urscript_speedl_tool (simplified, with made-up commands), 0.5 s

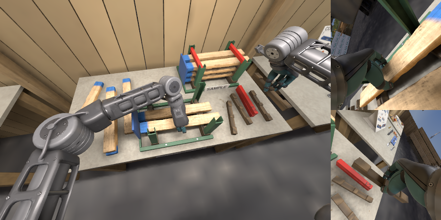R 485 393 341, 4 97 -24, 99 0 17, 17, tips 15 30 124, 23 62 125, 7 63 125, -10 43 56. L 81 521 226, 31 93 19, -17 -14 98, 50, tips 14 -12 124, 24 -77 125, 6 -77 126, -10 -43 55. Base. Head -10 60. Camera 606, 0 87 50, 100 0 0

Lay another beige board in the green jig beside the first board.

right: speedl(in_tool([0.000, 0.000, 0.000, 0.00, 0.00, 0.00]), a=5)
right: rq_move(250)
right: set_thumb([0.000, 0.000, 0.000])
right: set_index([0.000, 0.000, 0.000])
right: set_middle([0.000, 0.000, 0.000])
right: set_ring([0.000, 0.000, 0.000])
left: speedl(in_tool([0.022, 0.004, 0.033, -0.02, -0.01, -0.02]), a=5)
left: rq_move(162)
left: set_thumb([0.002, 0.002, 0.000])
left: set_index([0.000, 0.000, 0.000])
left: set_middle([0.000, 0.000, 0.000])
left: set_ring([0.000, 0.000, 0.000])
set_base([0.000, 0.000, 0.000])
set_head([0.00, 0.00])
